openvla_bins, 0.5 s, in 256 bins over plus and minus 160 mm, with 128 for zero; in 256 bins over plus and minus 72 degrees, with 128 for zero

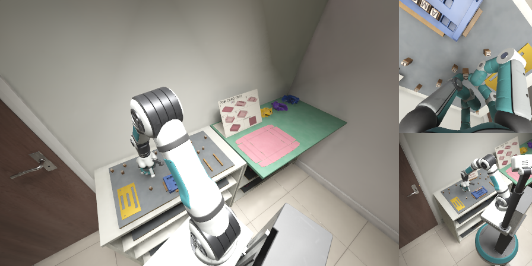R -286 221 872, -2 76 65, -97 13 -18, 29, tips 0 28 100, 25 -8 109, 8 9 146, -16 22 108, -10 -5 146. Base. Camera 854, 0 -74 -67

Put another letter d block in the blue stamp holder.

203 130 130 127 68 78 23 128 128 128 128 128 128 128 128 128 128 128 128 128 128 128 128 128 128
